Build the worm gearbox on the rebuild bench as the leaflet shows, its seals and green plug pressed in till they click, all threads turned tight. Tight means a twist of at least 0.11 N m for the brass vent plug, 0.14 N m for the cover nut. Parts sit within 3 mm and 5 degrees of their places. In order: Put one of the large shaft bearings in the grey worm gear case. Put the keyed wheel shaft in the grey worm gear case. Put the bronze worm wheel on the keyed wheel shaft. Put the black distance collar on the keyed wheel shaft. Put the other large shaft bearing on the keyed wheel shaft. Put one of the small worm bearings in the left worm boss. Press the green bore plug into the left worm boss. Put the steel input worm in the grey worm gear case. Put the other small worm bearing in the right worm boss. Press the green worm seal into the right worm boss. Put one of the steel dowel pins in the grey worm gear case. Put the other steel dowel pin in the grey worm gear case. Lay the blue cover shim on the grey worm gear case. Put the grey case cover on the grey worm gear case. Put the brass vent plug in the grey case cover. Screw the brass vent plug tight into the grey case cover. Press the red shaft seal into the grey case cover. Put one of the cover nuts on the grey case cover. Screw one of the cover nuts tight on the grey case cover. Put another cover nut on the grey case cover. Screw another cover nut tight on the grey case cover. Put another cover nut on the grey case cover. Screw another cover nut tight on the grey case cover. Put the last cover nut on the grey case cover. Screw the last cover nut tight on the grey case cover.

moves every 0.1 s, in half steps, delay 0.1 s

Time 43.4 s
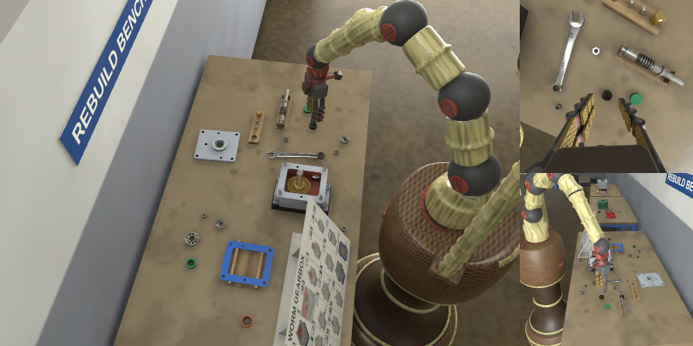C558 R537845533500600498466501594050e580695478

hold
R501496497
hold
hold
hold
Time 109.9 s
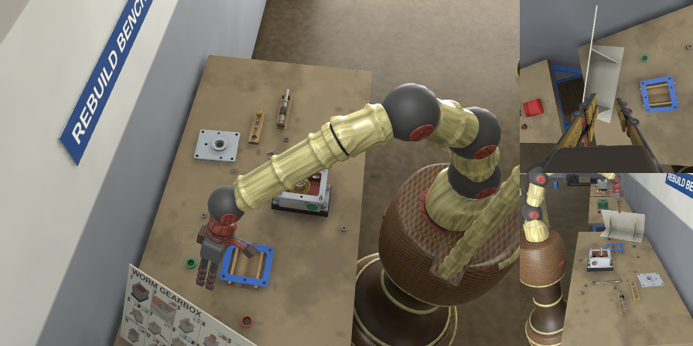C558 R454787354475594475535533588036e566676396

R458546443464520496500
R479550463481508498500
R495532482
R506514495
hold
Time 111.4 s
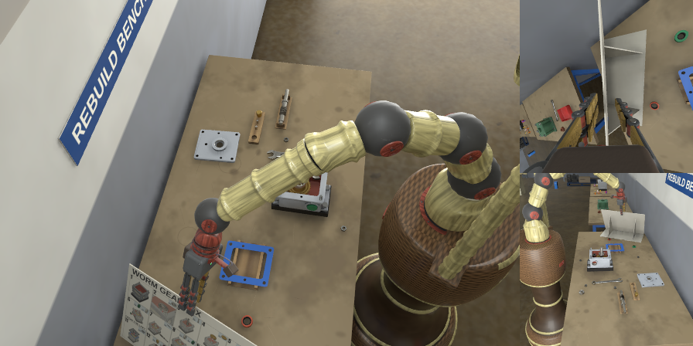C558 R445797343473587458546550573036e555686395

R494528479
R492536475
R491532482
R497516490
hold
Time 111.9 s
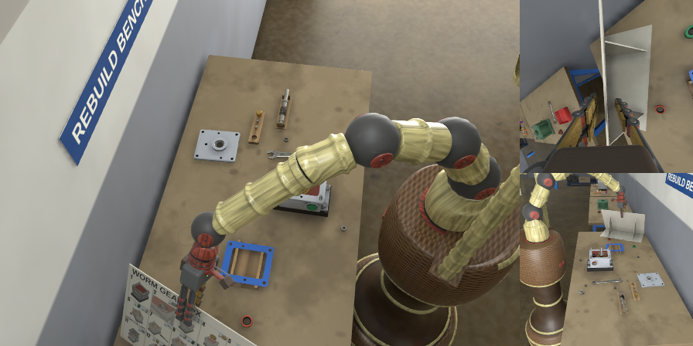C558 R442806339474587458546549574036e551692392

hold
R505494502500500500464
hold
hold
R503498501
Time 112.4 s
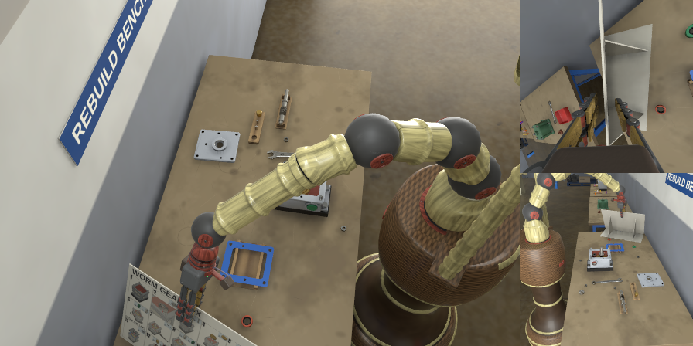C558 R442805339474587458546550573036e550692392

hold
hold
hold
hold
hold
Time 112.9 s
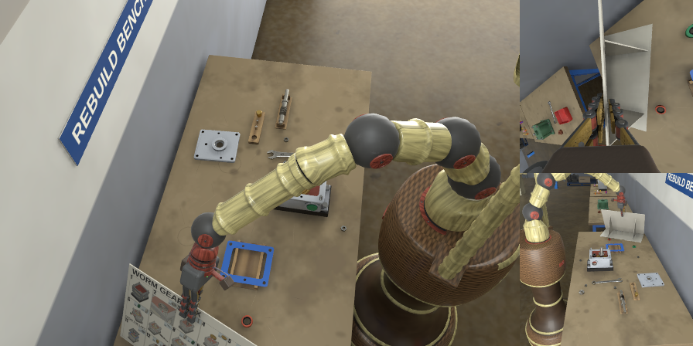C558 R442805339474587458546550573005e550692392

hold
hold
hold
hold
hold
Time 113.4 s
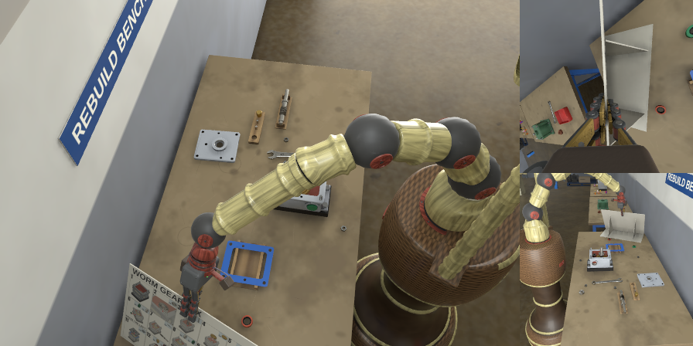C558 R442805339474587458546550574003e550692392

hold
R508468503498494501500
R519440506498484501500
R549426518498462501500
R585438531501444502500
R606456541501430502500
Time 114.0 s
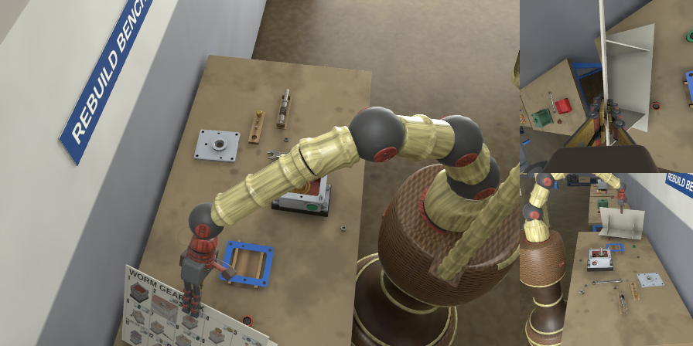C558 R447797340481587454535550579003e554688394

R615470541500422500500
R617484542499416498500
R617492542500412500500
R618496543498410501500
R621498544497412499500
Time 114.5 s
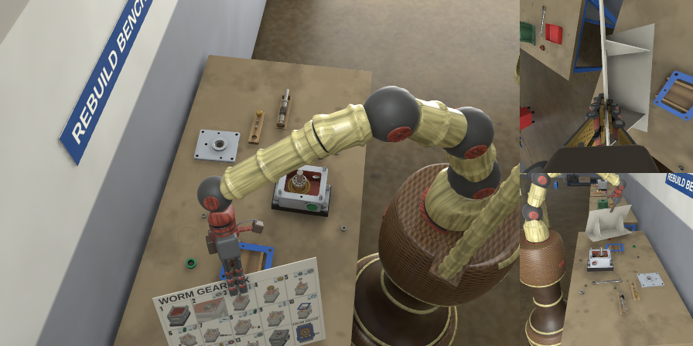C558 R477790351516587453472549582003e559682400

R622502546499414498500
R620510547500416500500
R614524543500424500500
R600534539501432497500
R570540527501450497500
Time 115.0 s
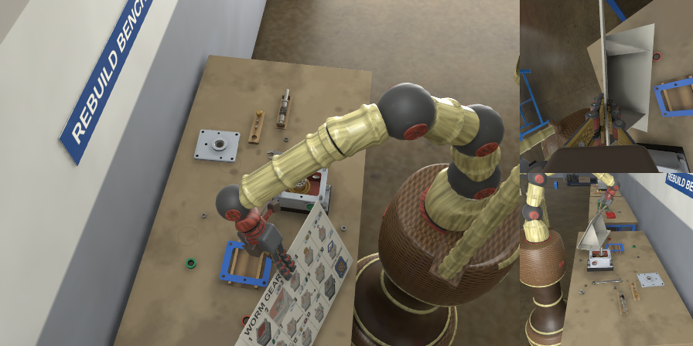C558 R508794362544587478421549537003e566678398

R536542513499470498500
R514536506499486498500
R504526504
R503510501
hold
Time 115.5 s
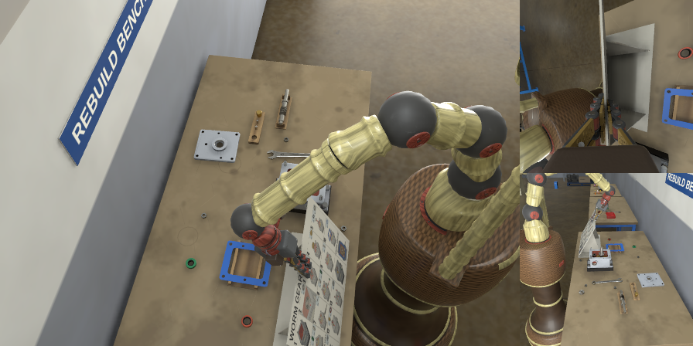C558 R517804366549587491415550516003e565680395

hold
hold
R505500502500500500524
R503500501
R503498501
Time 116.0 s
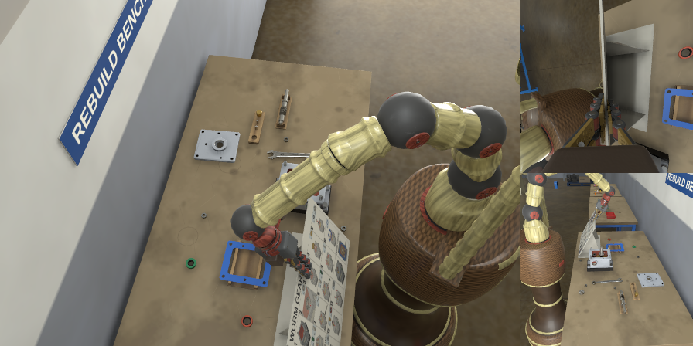C558 R517805366549587491415550516003e565681395

hold
hold
hold
hold
hold
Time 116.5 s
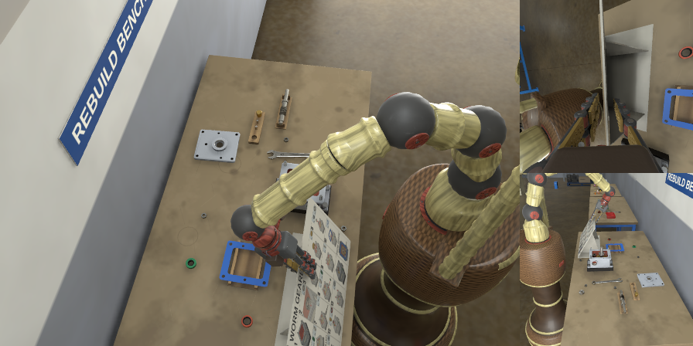C558 R517805366550586491415550516030e565681395

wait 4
R505494502
hold
hold
hold
R488472504
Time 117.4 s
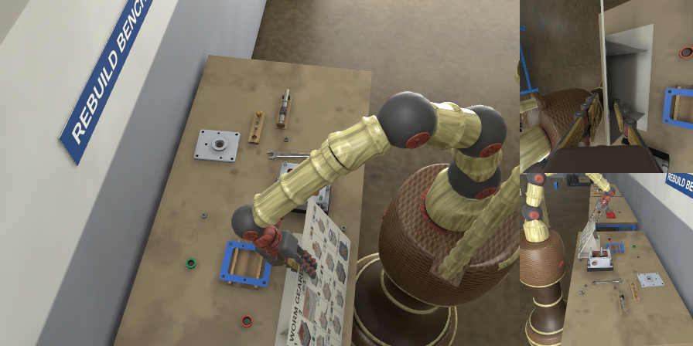C558 R518805366549586491415550516030e565680395

R474446506
R468434507
R469434509501504502492
R463428525508514507500
R464424549515524512500
